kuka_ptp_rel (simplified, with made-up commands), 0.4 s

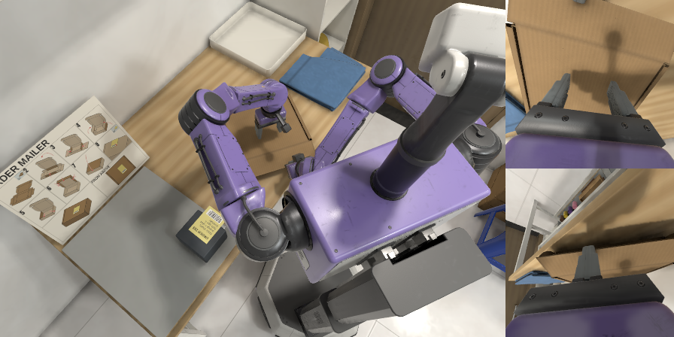R joints 82 7 50 114 -120 -93 159, 372 -9 817, 57 -2 -82, 2 100 -1, 0. L joints 102 7 49 83 -55 -62 81, 504 27 874, 2 1 -100, 2 100 1, 70. Torso joints 821. Base. Camera -90 322 1867, 43 -16 -89, -38 -92 -1

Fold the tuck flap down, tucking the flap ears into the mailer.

R: PTP_REL {A1 -0.02, A2 -0.08, A3 0.03, A4 -0.07, A5 0.08, A6 -0.03, A7 -0.01}
R: GRIP(0.1)
L: PTP_REL {A1 -5.08, A2 -3.98, A3 -0.33, A4 -8.07, A5 1.29, A6 0.38, A7 -2.97}
L: GRIP(79.7)
